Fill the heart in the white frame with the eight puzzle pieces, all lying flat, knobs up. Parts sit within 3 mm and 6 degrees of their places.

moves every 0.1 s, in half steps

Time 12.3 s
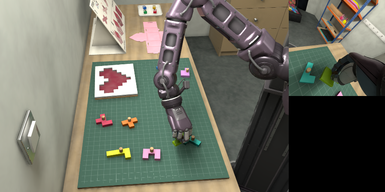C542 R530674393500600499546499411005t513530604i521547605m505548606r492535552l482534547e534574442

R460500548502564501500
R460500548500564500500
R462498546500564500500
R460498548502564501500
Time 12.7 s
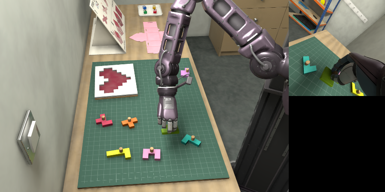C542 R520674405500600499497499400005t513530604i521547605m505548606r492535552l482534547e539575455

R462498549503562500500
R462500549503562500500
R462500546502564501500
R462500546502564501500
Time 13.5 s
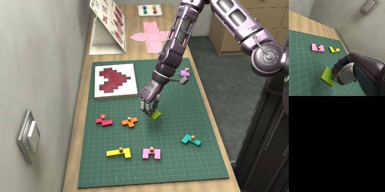C542 R504674425501600500420500440004t513530604i521547605m505548606r492535552l482534547e552584477

R462498546502562501500
R459500546502562501500
R459500546502564501500
R462500546502564501500
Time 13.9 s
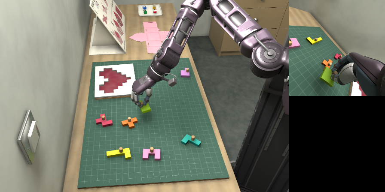C542 R496674435500600499402500480004t513530604i521547605m505548606r492535552l482534547e554591483

R462498546502564501500
R462498546502564501500
R459498546502564501500
R459500546500564500500
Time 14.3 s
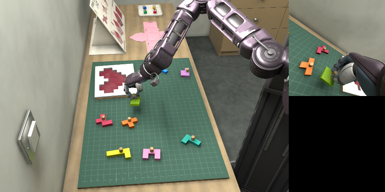C542 R488674444500600500403500524004t513530604i521547605m505548606r492535552l482534547e551595482

R459500546501564498500
R462500546503564500500
R462500546502564501500
R462498546502564501500
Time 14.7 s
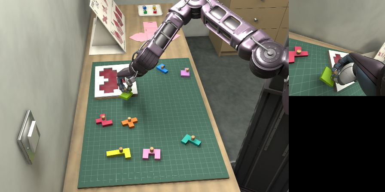C542 R479674454500600499423500564004t513530604i521547605m505548606r492535552l482534547e545598479

R460498548502564501500
R460498548502562501500e456504458
R462498546500562500500e452496447
R462500546500564500500e451496439
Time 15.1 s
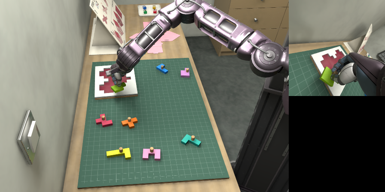C542 R471674464501600499458501591004t513530604i521547605m505548606r492535552l482534547e537599471

R460502545502562501500e451512439
R462508542502558501500e452528442
R469516537502548501500e457542451
R482526524502532501500e468540463
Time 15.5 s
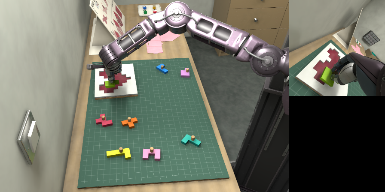C542 R464677472500600499495501600004t513530604i521547605m505548606r492535552l482534547e528603460

R493530512502518501500e478532473
R498520503
hold
hold
hold
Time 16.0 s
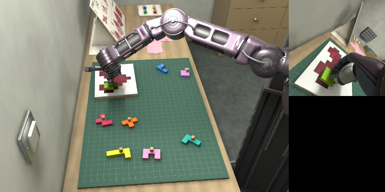C542 R463681473500600500500500600004t513530604i521547605m505548606r492535552l482534547e525607457

hold
hold
R502498497
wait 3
R501500498502498501500
R498504499503492502500
R498508499503490502500
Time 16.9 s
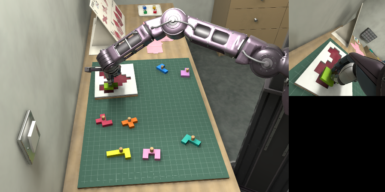C542 R463681473499600501497499600004t513530604i521547605m505548606r492535552l482534547e525607457

R501508498
R501506498502498501500
R501506498
R501508498
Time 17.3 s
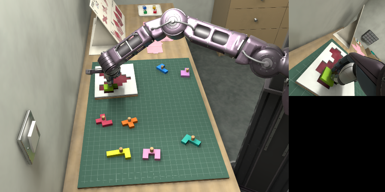C542 R463683473498600502494498600004t513530604i521547605m505548606r492535552l482534547e525607457

R502510497
R504510495500502500500
R502510497
R502508497
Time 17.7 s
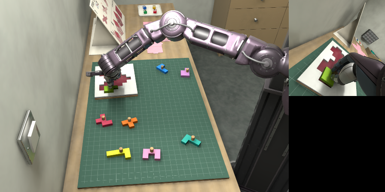C542 R463685473499600502495498600004t513530604i521547605m505548606r492535552l482534547e525609456

R501506498
Rt501504499m500497498
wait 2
R502500497t500502500i499499500m500498500
Rt499500500i500499500m500500501
Rt500498500i500502500m500502500
R501498498t500495500i500504500m500504500
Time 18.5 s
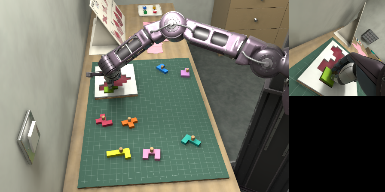C542 R463686473498600502495498600005t513530605i521548606m505548606r492535552l482534547e525609456

R501496498t500491500i501510500m500509500r500500501l500500501
R503488500t500490500i500509500m500508500r500500502
R503474500498500499500t500495500i499506500m500505500
R503462500t500499500i499501500l500500501
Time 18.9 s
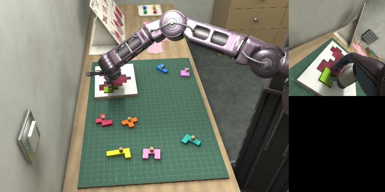C542 R463684473499600502495498600023t513521604i521557605m506557606r492535553l482534548e525608457

R501462498498500499500r500500501l500500501
R501468498498500499500l500500501
R501480498498500499500
Rr500499501l501500501
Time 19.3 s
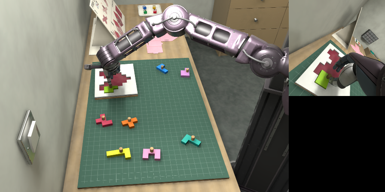C542 R463677473500600500495500600022t513521605i520556605m506557606r492535554l481534549e526604458

hold
hold
R508498486500504500500l500499501e494494488
R514498473500510500500e492490481
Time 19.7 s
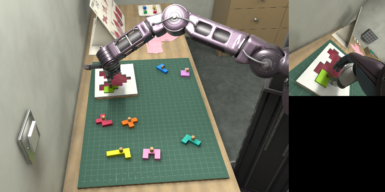C542 R463677472500600500497500600022t513521605i520556605m506557606r492534555l482533550e526604457

R523498454500518500500e490490477
R528498441500524500500e489490471
R537500423500532500500e487490465
R543500409500538500500e486486453
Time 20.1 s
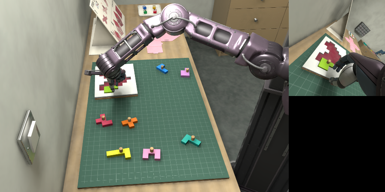C542 R469677459500600500515500599022t513521605i520556605m506557606r492534555l482533550e524600451

R548498400500542500500e485478438
R550498397498542499500e485474422
R550500397498542499500e487478416
R548502403498540499500e490484421
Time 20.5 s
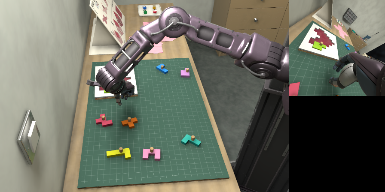C542 R479677439500600501543500590022t513521605i520556605m506557606r492534555l482533550e521595437

R541504415498534499500e493490428
R533506432498528499500e496494436
R522512456498518499500e496504454
R513516477499510502500e497508472
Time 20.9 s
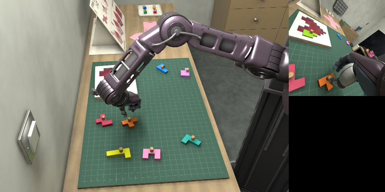C542 R484680427500600500558499582022t513521605i520556605m506557606r492534555l482533550e521593424

R507512491e494510488
R504504498500502500500e498506496
hold
hold
hold
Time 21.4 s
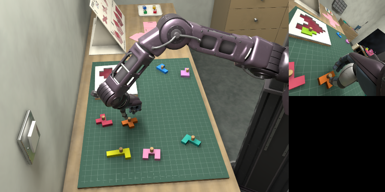C542 R485681426500600501559499581022t513521605i520556605m506557606r492534555l482533550e520594422

R500506500
R500514500e496512489
R500524500e496516479
R501526498t500505500i500494500m500494500e495518484
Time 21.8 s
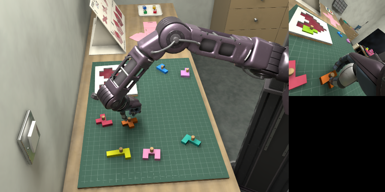C542 R484684426500600501559499581022t513522605i520556606m506557606r492534555l482533550e520596420

R503524500e496518492
R502516501t500505500i500494500m500494500
R502508501t500505500i500494500m500494500
Rt499505500i500494500m500494500
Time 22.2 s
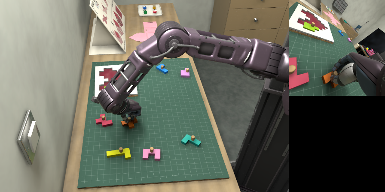C542 R484687426500600501559499581010t513527605i520549606m506550606r492534555l482533550e519599419

R503498500499500502500t499505500i500494500m500494500
R503498500t500502499i500496499m500498499
Rt500505498i499498499m499497498r500500499l500500499
Rr500500498l501500498
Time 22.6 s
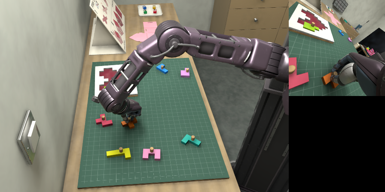C542 R484687426500600500559500581006t513528605i520546606m505547606r492534555l482533550e519598419

Rt501506498
R503488500t501504499m500498499r500500498l501501498
R503470500
R500450510500494500500
